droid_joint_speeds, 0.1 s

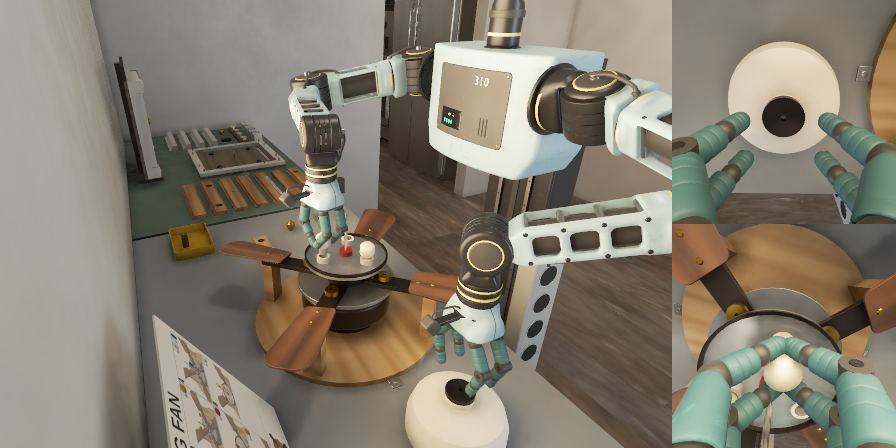R joints 81 21 -89 97 -99 89 -29, 438 -21 202, 0 0 -100, 24 -97 0, 0, tips 20 -4 128, 19 6 129, -19 5 129, -19 -6 129. L joints 66 82 -91 125 -108 71 -46, 352 322 126, 0 0 -100, -1 -100 0, 54, tips 19 35 131, 19 -35 131, -19 -35 131, -19 35 131. Torso joints 802. Base. Camera 744 684 631, -38 -80 -46, -90 43 -1

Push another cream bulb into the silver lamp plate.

[-0.03, 0.01, -0.03, -0.01, -0.04, -0.04, -0.01, 1.00, 0.000, 0.000, 0.000, 0.000, 0.000, 0.000, 0.000, 0.000, 0.000, 0.000, 0.000, 0.000, 0.00, 0.00, 0.00, 0.00, 0.00, 0.00, 0.00, 0.52, 0.000, 0.000, 0.000, 0.000, 0.000, 0.000, 0.000, 0.000, 0.000, 0.000, 0.000, 0.000, 0.000, 0.000, 0.000, 0.00]
